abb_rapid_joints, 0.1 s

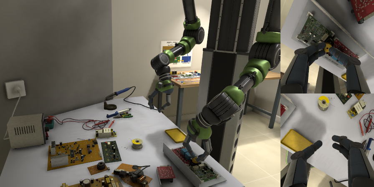R joints 3 -36 112 33 -70 54, 283 -189 134, 39 -13 -91, 23 -95 23, 25, tips 0 -22 145, 12 21 146, -12 21 147. L joints -9 -1 73 42 -67 88, 425 102 57, 0 1 -100, 9 -100 -1, 8, tips 0 13 144, 12 -12 145, -12 -12 146. Torso joints 809. Base. Camera 1122 371 543, -74 -59 -31, -63 78 2
T_ROB_R: MoveAbsJ [3.2,-36.3,111.8,33.5,-70.5,53.8], vmax, fine, tool0;
T_ROB_R: g_MoveTo 25.2;
T_ROB_R: Set_thumb [0.0,-21.6,145.0];
T_ROB_R: Set_index [11.5,20.6,146.5];
T_ROB_R: Set_middle [-11.5,20.7,146.5];
T_ROB_L: MoveAbsJ [-8.6,-1.4,72.9,42.1,-66.8,88.4], vmax, fine, tool0;
T_ROB_L: g_MoveTo 7.8;
T_ROB_L: Set_thumb [0.0,13.0,143.5];
T_ROB_L: Set_index [11.5,-11.7,145.0];
T_ROB_L: Set_middle [-11.5,-12.1,145.5];
Set_torso [809.1];
Set_base [0.0,0.0,0.0];

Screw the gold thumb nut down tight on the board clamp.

T_ROB_R: g_MoveTo 25.4;
T_ROB_R: Set_thumb [0.0,-21.7,145.0];
T_ROB_R: Set_index [11.5,20.7,146.4];
T_ROB_R: Set_middle [-11.5,21.0,146.1];
T_ROB_L: MoveAbsJ [-8.3,-0.2,71.5,42.1,-70.5,84.1], vmax, fine, tool0;
T_ROB_L: g_MoveTo 0.0;
T_ROB_L: Set_thumb [0.0,8.1,141.5];
T_ROB_L: Set_index [11.5,-9.0,144.1];
T_ROB_L: Set_middle [-11.5,-7.5,144.0];
Set_base [0.0,0.2,0.0];
